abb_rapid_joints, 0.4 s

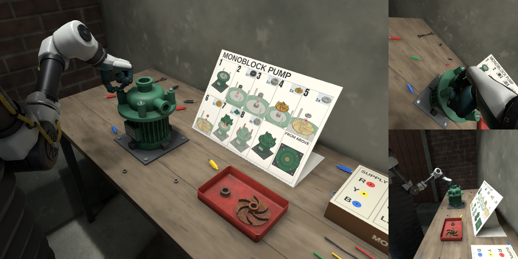R joints 18 -2 95 -31 -84 38, 503 -301 194, -1 -8 -100, 72 -69 5, 2, tips 18 35 105, 18 59 109, 7 45 63, -10 41 57, -22 41 52. Torso joints 443. Base. Camera -315 -439 592, 82 -9 -57, -12 -99 -1
MoveAbsJ [17.6,-2.2,95.1,-31.1,-84.3,37.7], vmax, fine, tool0;
g_MoveTo 1.8;
Set_thumb [17.8,34.7,105.5];
Set_index [18.1,58.5,108.6];
Set_middle [6.5,44.6,63.4];
Set_ring [-9.6,41.3,57.3];
Set_little [-21.7,41.3,51.7];
Set_torso [442.8];
Set_base [0.0,0.0,0.0];

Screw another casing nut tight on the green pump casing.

MoveAbsJ [14.7,11.8,103.9,8.3,-82.2,-1.8], vmax, fine, tool0;
g_MoveTo 9.5;
Set_thumb [17.8,29.7,106.5];
Set_index [17.1,64.1,108.7];
Set_middle [6.5,44.1,64.6];
Set_ring [-9.6,41.0,58.5];
Set_little [-21.5,40.9,52.9];
Set_base [0.1,0.0,0.0];
